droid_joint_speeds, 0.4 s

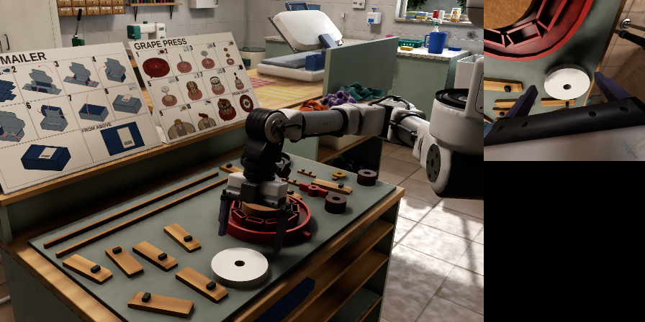R joints 55 84 -87 133 -85 82 -27, 571 131 946, -7 27 -96, -97 -25 0, 110. Torso joints 677. Base. Camera 94 712 1412, 61 -70 -37, -75 -66 2

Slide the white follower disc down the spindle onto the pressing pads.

[-0.01, -0.01, -0.02, 0.01, -0.02, -0.02, -0.01, 0.00, 0.000, 0.000, 0.000, 0.000]
